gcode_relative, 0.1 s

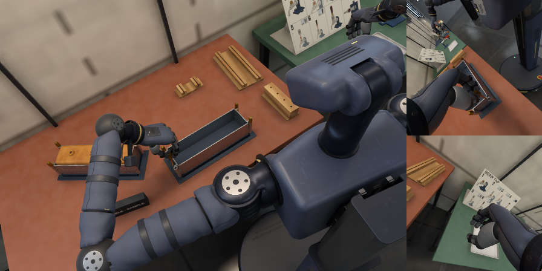R 445 -400 212, 0 0 -100, 100 0 0, 21, tips 15 29 124, 21 65 125, 4 65 125, -13 65 122, -27 67 109. L 322 344 176, 0 0 -100, 0 100 0, 0, tips 15 -39 123, 23 -59 126, 6 -49 124, -10 -43 56, -22 -42 51. Base. Camera -178 318 946, 55 -10 -83, -37 -92 -13

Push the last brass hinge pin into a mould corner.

T1 G91 G1 X0.0 Y0.0 Z0.0 A0.0 B0.0 C0.0 S21.1
T2 G91 G1 X0.6 Y0.4 Z0.3 A0.0 B0.0 C0.0 S0.0
